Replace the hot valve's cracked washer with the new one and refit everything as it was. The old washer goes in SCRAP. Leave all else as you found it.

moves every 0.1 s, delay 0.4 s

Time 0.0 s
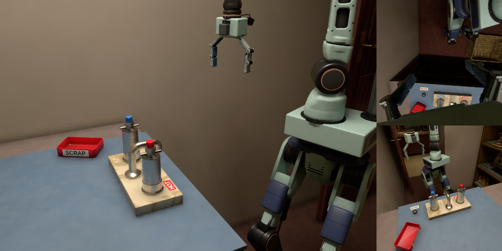C522 R536569551499600500572501430138e618478524

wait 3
Re499500496
hold
Re498500495
hold
hold
Re498500495
hold
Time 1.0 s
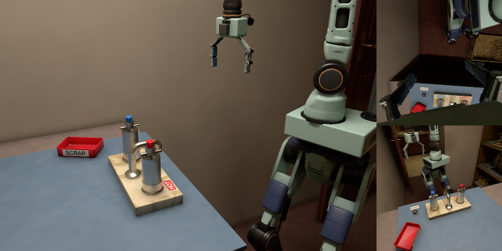C522 R536569551499600501571501430138e617478523

hold
hold
hold
B501498500
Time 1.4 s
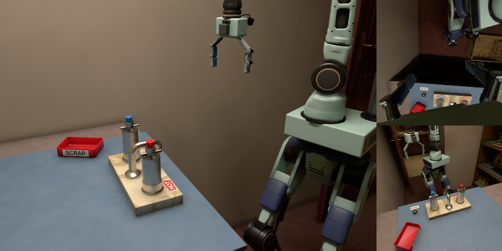C522 R536569551499600500572501430138e617478522

B505494500
B510488500
B515482500
B520477500
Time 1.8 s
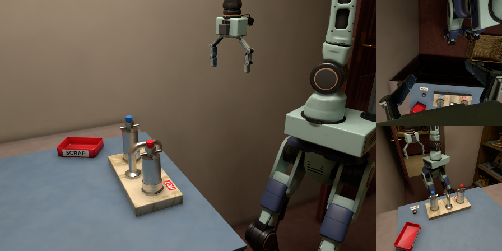C522 R536569551499600501572501430138e617478521

B524472500
B526469500
B528467500
B529466500
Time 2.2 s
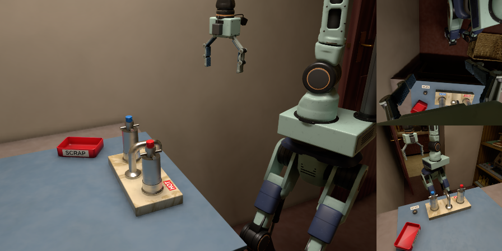C522 R530569552499600501572501430138e611478522

B529465500
B529466499
B527468499
B525471500
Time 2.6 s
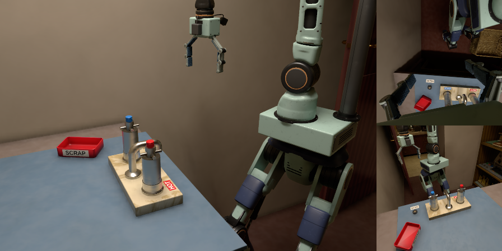C522 R510569553499600501572501430138e593478523

B521475500
B517480500
B513484500
B508490500
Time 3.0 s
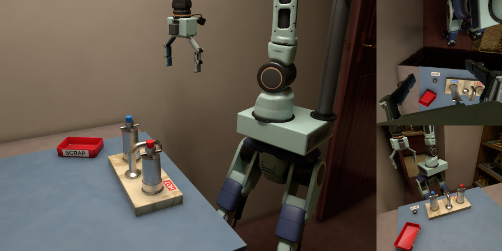C522 R491569555499600501572501430138e573478524

hold
hold
hold
hold
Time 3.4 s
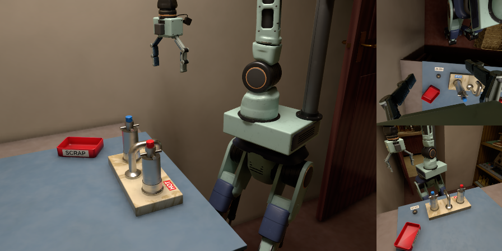C522 R480569555499600501572501430138e561478525

hold
R499501487500506499460
R498503472499513499460
R497505459500516499460
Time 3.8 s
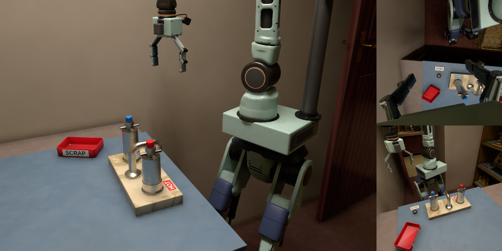C522 R480569555499600501572501430138e560478525

R496506453500516500460
R496506450500515500460
R496506449500515500460
R495505449500515500460
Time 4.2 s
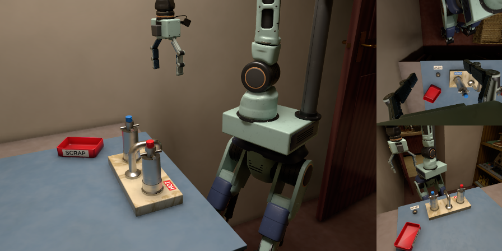C522 R479570547500600500562500422125e561478525

R495506450499515500464
R496506450499515500500
R496506450499516500500
R496506449499516500500
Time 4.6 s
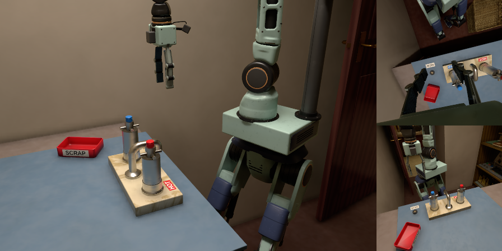C522 R478573525500600501542501409068e562478523

R495506449499516501500
R495506450500515501500
R496506450500515500500
R495506450499516500500
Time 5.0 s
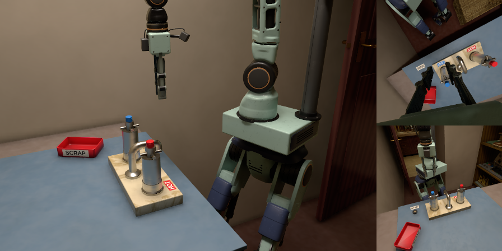C522 R476575506500600501523501403040e557478524

R495506450499516500500e464508500
R496506450499515500500
R496506451499515501500
R496505458500516501500
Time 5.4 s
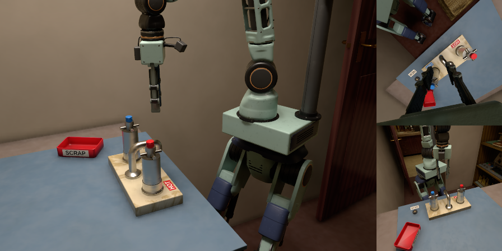C522 R474578480500600501497501400040e546479525

R497504469500515500500
R498502484499509500500
hold
hold
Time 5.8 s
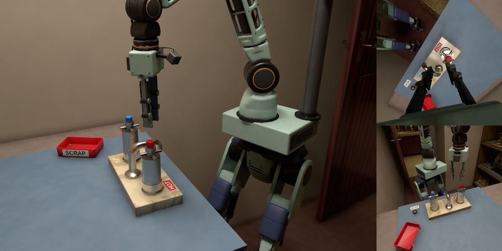C522 R473580461500600500477501403040e530484522

hold
R500512499500506500495
R501522498500512500500
R501524497500512500500
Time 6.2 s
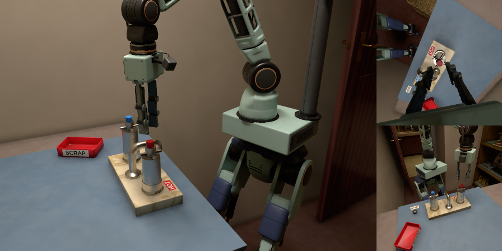C522 R472581452500600500463500407040e524486518

R501519499500508501500
R500510500500504501500
R500503500
hold
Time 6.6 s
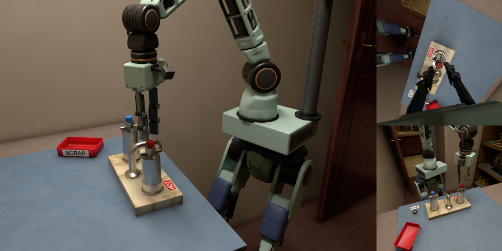C522 R472587452501600500453500412035e523487517

R500500500500500500491
hold
hold
hold
R500500500500500500474
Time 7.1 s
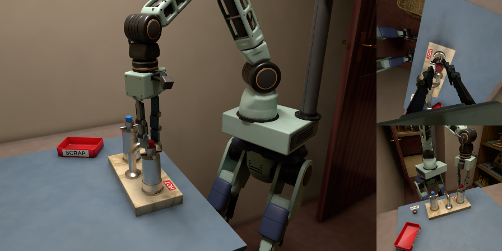C522 R472591452500600500448500415035e522488516

hold
hold
hold
hold
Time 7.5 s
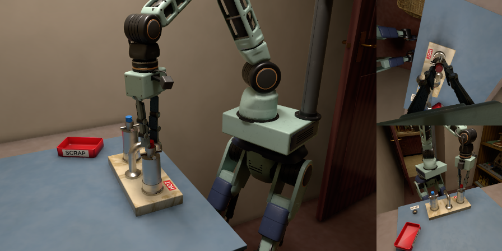C522 R472591452500600500448500415026e522488516

hold
hold
hold
R500492500
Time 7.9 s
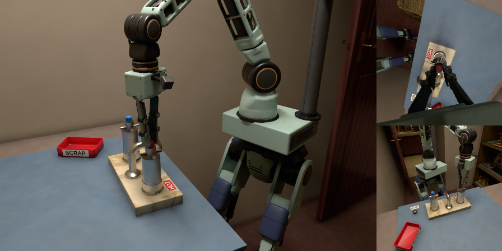C522 R472591452500600500448500415020e522488516

R500485500
R500488500
R500497500
hold
hold
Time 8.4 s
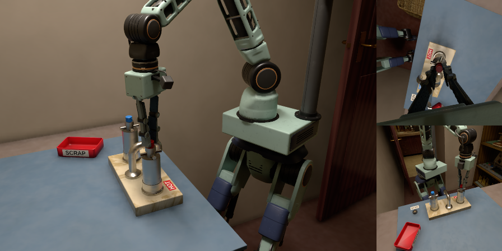C522 R472590452500600500448500415019e523487516

R509494494500508500500
R519491487500516500500e509496498
R530499480500519500500
R536513476500519500500
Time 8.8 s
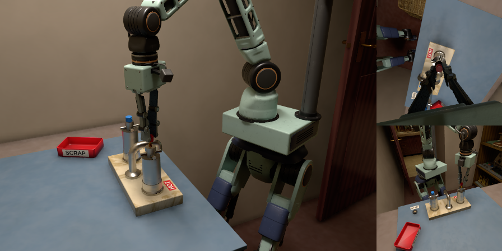C522 R472587452500600500448500415019e524487516

R537526475500519500500
R534535477500520500500
R527542482500520500500
R521545486500519500500
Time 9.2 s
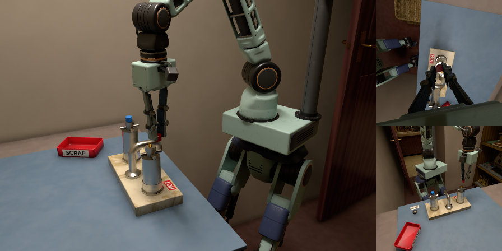C522 R480585447500600500433500426019e527486515

R515549490499519500500e485513479
R511551493499519500500e484515478
R506550497500517500500e485517477
R503545498500513501500e487517478
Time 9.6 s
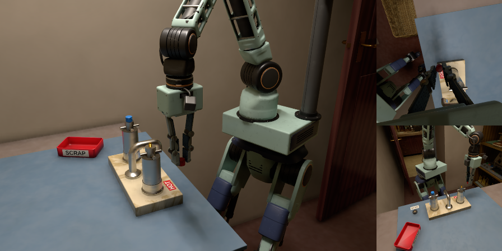C522 R495600437500600501414500449019e526488506

R501534500499507501500
R500524500
R500515500
R500510501
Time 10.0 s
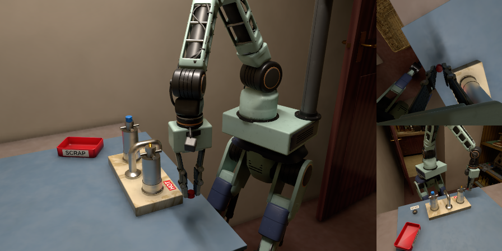C522 R500619434500600500404500472019e520495496

R500505500
hold
hold
R500503500500500500514
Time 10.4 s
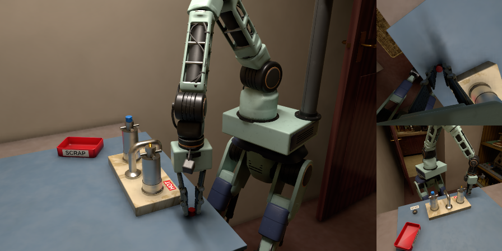C522 R500633433500600500402500481019e516499490

R500501500
R500502500
R500502500
R500504500
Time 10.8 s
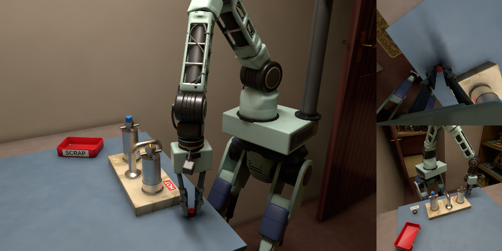C522 R500634433500600500402500481019e516499490

R500504500
hold
hold
R500490500501502499500
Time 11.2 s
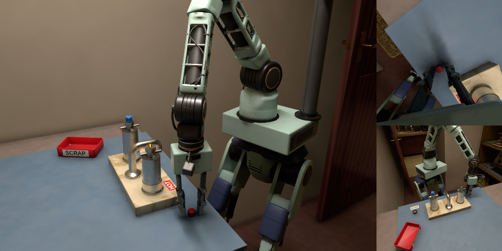C522 R500635433500600500402500481033e516500490

R500475501501505499510
R498460501500510500500
R496453502500516500500e518480521
R492451504500519500500e519481522
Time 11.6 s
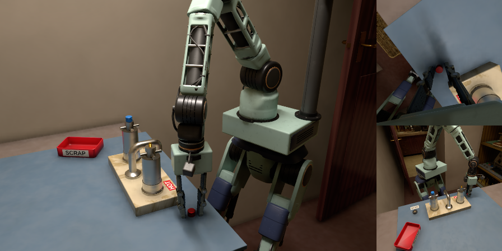C522 R500635433499600499402499481033e516500489

R488452508500520500500e519484520
R485454510501520500500
R480456513501519500500
R475460516500519499500
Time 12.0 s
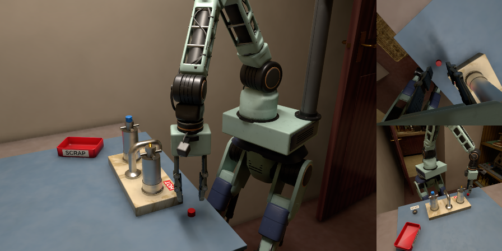C522 R499620434500600500400500496043e522493496

R471465519500520499500
R466472523501520500500
R465480524501519500500
R470492520501519500500e502501495
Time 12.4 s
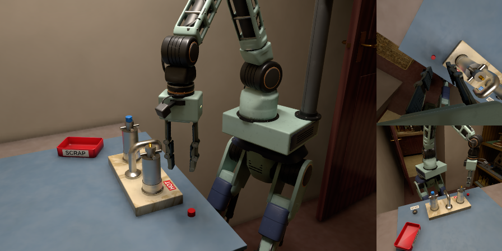C522 R493599438499600500403499526043e531486505

R478503514501517500500e508501483
R488504507500511501500e508501485
R496501503500504501500
hold
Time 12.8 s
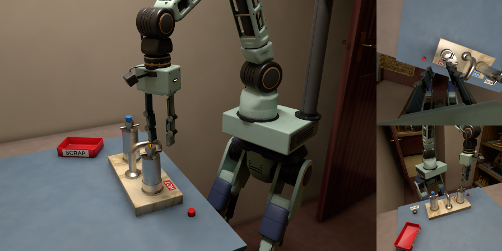C522 R479587448500600500415500553043e532485510

hold
R500501499
hold
hold
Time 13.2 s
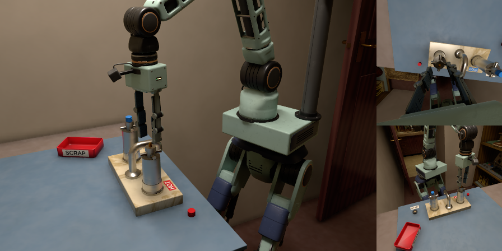C522 R472587452500600499426501567043e535485505

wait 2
R500510500
R500518500500501500500
R499519500
R499514500
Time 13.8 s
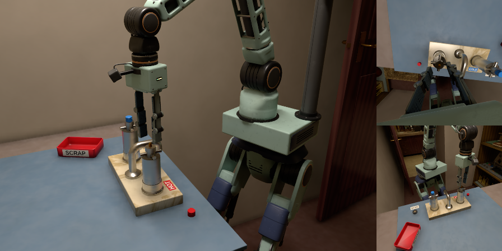C522 R473587452500600500425500567043e535485505

R500508500
hold
hold
R500500500500500500492
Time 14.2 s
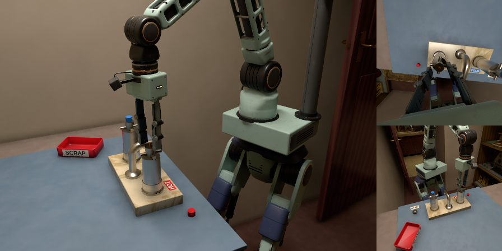C522 R472593452500600500426500567043e533486503

hold
hold
hold
R500500500500500500464
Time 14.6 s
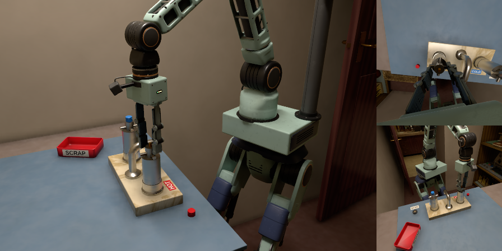C522 R472595452500600500426500567043e532487502

hold
hold
hold
hold
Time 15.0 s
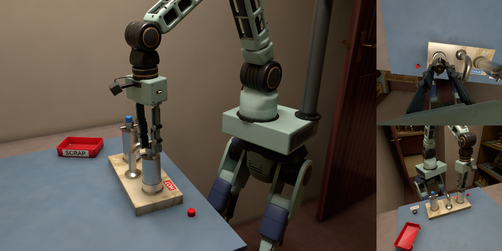C522 R472595452500600500426500567035e532487502

hold
hold
hold
hold
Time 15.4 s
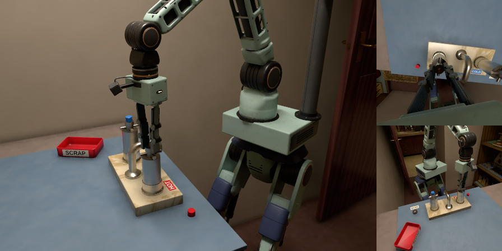C522 R472595452500600500426500567026e532487502

hold
R500499501
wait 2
R500499501500478500500
R500499501500456500500
R500499501500447500500
R500499501499448500500
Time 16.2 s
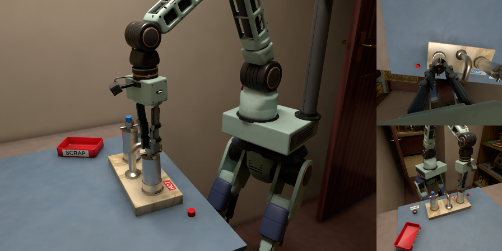C522 R472595452500600500426500567026e532487503

R500499501499448499500
R499499501499448499500
R499499501499447499500
R499499501500448499500
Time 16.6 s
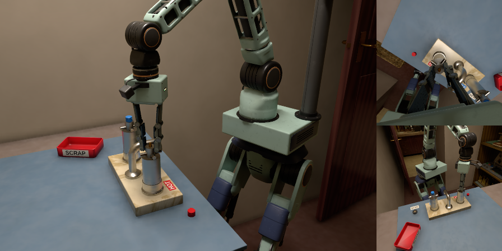C522 R472595452500600500401500511026e531487504

R499499501500447499500
R499499501500448499500
R499499501500448499500
R499499500500448499500e492501508
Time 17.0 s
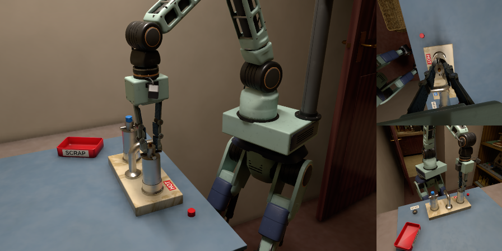C522 R473595452500600500416500445026e530486506

R499499500500448499500
R499499500499448499500
R499499500499448499500
R499499500499448499500
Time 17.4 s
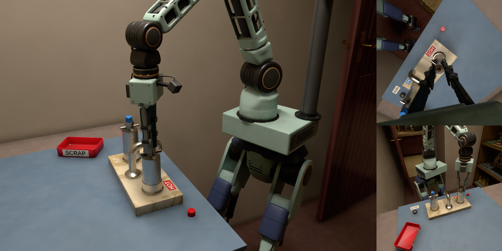C522 R473595452499600500491500400026e528487508

R499499500499448499500
R499499500499447499500
R500499500499448499500
R500499500499448499500e490503510
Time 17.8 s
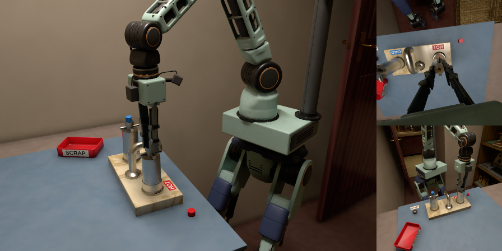C522 R473595452500600500564500423026e525487511

R500499500499448499500
R500499500499447499500
R500499500499447498500
R500499500499448498500
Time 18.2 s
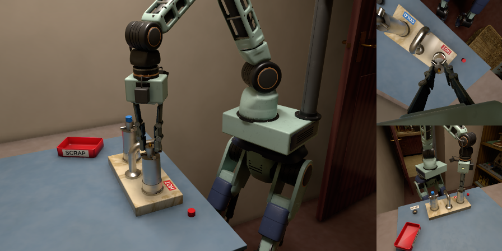C522 R472595452499600501600501492026e522488513

R500499500500448499500
R500499500500448499500
R500499500500448499500e486508512
R500499500500448499500
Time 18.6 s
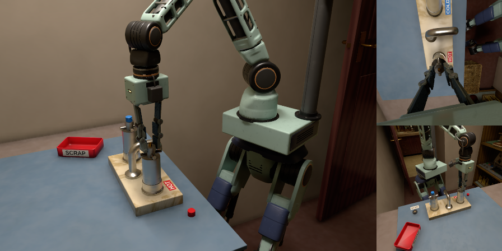C522 R472595452499600500575500566026e518489517

R501499500500448499500
R501499500499447499500
R501499500499447499500
R500499500500451499500
